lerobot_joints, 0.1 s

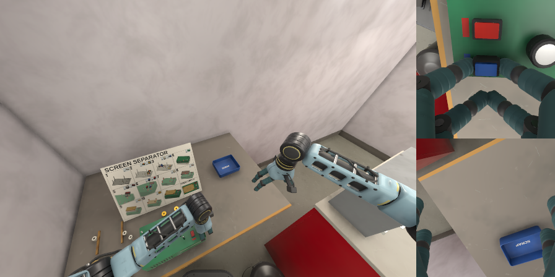R joints 47 61 -56 116 71 -94 -42, 418 -259 267, 0 0 -100, 0 100 0, 112, tips 19 -66 131, 19 66 131, -19 66 131, -19 -66 131. L joints 9 12 -53 101 17 -95 -101, 311 20 86, -2 -4 -100, 91 41 -4, 18, tips 19 17 130, 19 -16 131, -19 -3 129, -19 7 130. Torso joints 930. Base. Head 0 43. Camera 136 -2 785, 73 0 -68, 0 -100 0
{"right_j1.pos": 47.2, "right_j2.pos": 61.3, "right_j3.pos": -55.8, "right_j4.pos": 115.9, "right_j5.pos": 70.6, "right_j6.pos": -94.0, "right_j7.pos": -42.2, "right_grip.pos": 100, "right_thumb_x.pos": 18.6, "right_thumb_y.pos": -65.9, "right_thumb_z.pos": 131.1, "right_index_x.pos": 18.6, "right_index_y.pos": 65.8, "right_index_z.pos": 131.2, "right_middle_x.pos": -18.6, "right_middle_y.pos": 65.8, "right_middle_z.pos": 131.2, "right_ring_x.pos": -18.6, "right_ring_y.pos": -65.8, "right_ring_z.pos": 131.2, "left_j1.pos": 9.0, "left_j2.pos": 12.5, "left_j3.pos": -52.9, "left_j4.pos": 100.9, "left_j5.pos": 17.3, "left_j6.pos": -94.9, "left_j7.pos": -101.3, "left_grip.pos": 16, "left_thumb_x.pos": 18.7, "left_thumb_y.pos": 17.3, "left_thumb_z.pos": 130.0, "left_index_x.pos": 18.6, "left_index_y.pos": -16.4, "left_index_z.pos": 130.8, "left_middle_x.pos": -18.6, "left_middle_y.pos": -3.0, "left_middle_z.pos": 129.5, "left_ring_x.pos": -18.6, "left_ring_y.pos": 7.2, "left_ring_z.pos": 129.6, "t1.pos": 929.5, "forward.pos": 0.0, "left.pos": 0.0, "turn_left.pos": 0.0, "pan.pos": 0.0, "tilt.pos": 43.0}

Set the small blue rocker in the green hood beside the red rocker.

{"right_j1.pos": 47.2, "right_j2.pos": 61.3, "right_j3.pos": -55.8, "right_j4.pos": 116.0, "right_j5.pos": 70.7, "right_j6.pos": -94.0, "right_j7.pos": -42.1, "right_grip.pos": 100, "right_thumb_x.pos": 18.6, "right_thumb_y.pos": -65.8, "right_thumb_z.pos": 131.2, "right_index_x.pos": 18.6, "right_index_y.pos": 65.7, "right_index_z.pos": 131.2, "right_middle_x.pos": -18.6, "right_middle_y.pos": 65.7, "right_middle_z.pos": 131.2, "right_ring_x.pos": -18.6, "right_ring_y.pos": -65.7, "right_ring_z.pos": 131.2, "left_j1.pos": 8.9, "left_j2.pos": 12.6, "left_j3.pos": -52.8, "left_j4.pos": 100.9, "left_j5.pos": 17.4, "left_j6.pos": -94.8, "left_j7.pos": -101.3, "left_grip.pos": 13, "left_thumb_x.pos": 18.7, "left_thumb_y.pos": 18.5, "left_thumb_z.pos": 130.0, "left_index_x.pos": 18.6, "left_index_y.pos": -17.4, "left_index_z.pos": 130.9, "left_middle_x.pos": -18.6, "left_middle_y.pos": -4.1, "left_middle_z.pos": 129.5, "left_ring_x.pos": -18.6, "left_ring_y.pos": 8.3, "left_ring_z.pos": 129.6, "t1.pos": 929.5, "forward.pos": 0.0, "left.pos": 0.0, "turn_left.pos": 0.0, "pan.pos": 0.0, "tilt.pos": 43.0}
